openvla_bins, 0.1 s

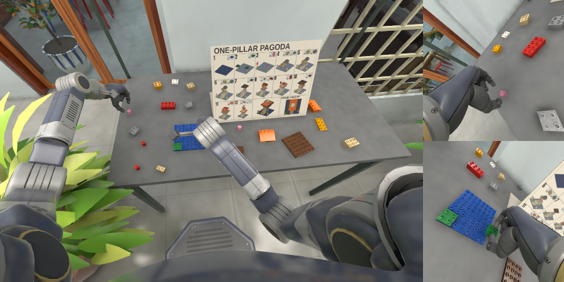R -30 -11 712, 1 51 86, -9 -86 51, 8, tips 17 31 107, 18 62 108, 6 44 65, -10 42 58, -22 41 52. L -375 -155 774, 0 51 86, -24 83 -49, 21, tips 15 -22 124, 16 -71 125, 6 -44 75, -10 -40 66, -22 -39 60. Base. Camera 643, 0 -51 -86

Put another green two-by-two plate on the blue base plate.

127 130 131 128 128 128 0 128 128 128 128 128 128 128 128 128 128 128 128 128 128 128 128 128 128 128 128 128 55 128 128 128 128 128 128 128 128 128 128 128 128 128 128 128 128 128 128
